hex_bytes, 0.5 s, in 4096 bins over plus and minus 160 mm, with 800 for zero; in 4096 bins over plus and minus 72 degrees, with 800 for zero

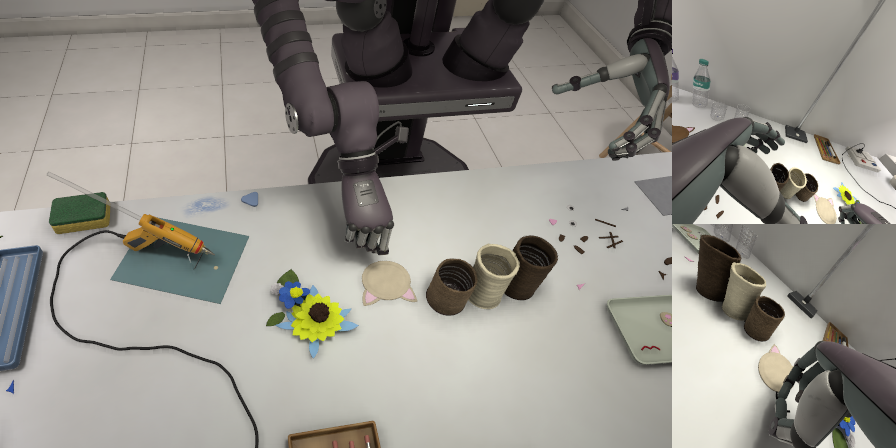R 94 690 529, 0 100 1, 32 1 -95, 0, tips 17 32 121, 18 46 122, 7 37 67, -9 35 60, -22 34 54. L 406 444 599, -80 51 -32, -41 -8 91, 114, tips 15 24 137, 21 -109 141, 4 -109 141, -13 -110 136, -28 -111 118. Camera 722, 4 77 64, 100 -5 0

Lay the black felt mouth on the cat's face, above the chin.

7ED8447E87F47FB775FFF80080080080080080080080080080080080080080080080780280D800800800000800800800800800800800800800800800800800800800
